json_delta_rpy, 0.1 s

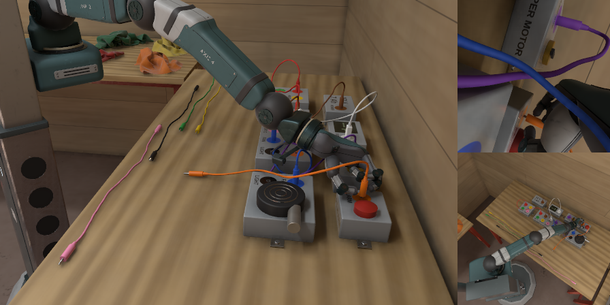R 315 -823 60, -32 -83 -46, 93 -37 1, 10, tips 17 29 107, 17 65 108, 7 43 71. Base. Camera -281 -1176 481, 55 70 -46, 79 -62 0

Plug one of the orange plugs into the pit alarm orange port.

{"arm": {"position": {"x": 0.0, "y": 0.0, "z": 3.1}, "middle": {"middle_x": 0.0, "middle_y": 0.2, "middle_z": -1.2}}}
